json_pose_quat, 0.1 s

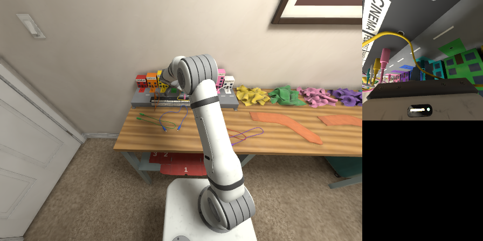R 740 145 61, 52 -44 -73, 65 76 0, 11. Base. Camera 0 151 578, 65 1 -76, 2 -100 0
{"arm": {"position": [0.740, 0.145, 0.061], "rotation": [0.343, 0.322, 0.873, -0.124], "gripper": 0.011}, "base": [0.000, 0.000, 0.000]}

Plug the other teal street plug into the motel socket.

{"arm": {"position": [0.740, 0.145, 0.048], "rotation": [0.338, 0.322, 0.876, -0.124], "gripper": 0.000}, "base": [0.000, 0.000, 0.001]}
